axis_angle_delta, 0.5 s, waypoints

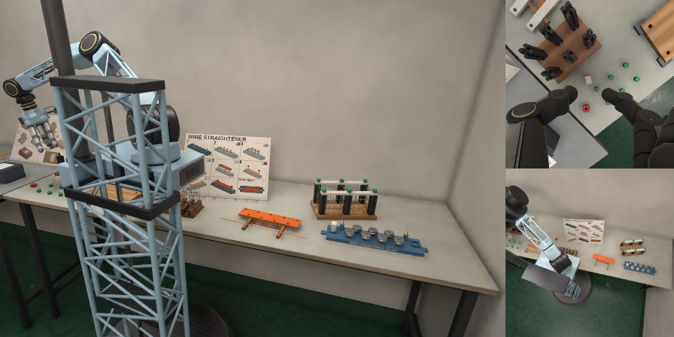R 211 791 214, 20 -15 -97, -59 -81 0, 36, tips 0 -31 175, 30 125 157, 0 29 178, -30 125 157. Base. Camera -694 -687 653, 85 38 -36, 41 -91 2

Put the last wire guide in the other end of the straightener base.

position: 0.1 -0.1 -14.5; rotation: -0.01 -0.08 1.00 16.9; gripper: 3.6; thumb: 0.0 0.0 0.0; index: 0.0 0.0 0.0; middle: 0.0 0.0 0.0; ring: 0.0 0.0 0.1
base: 0.0 0.0 0.0
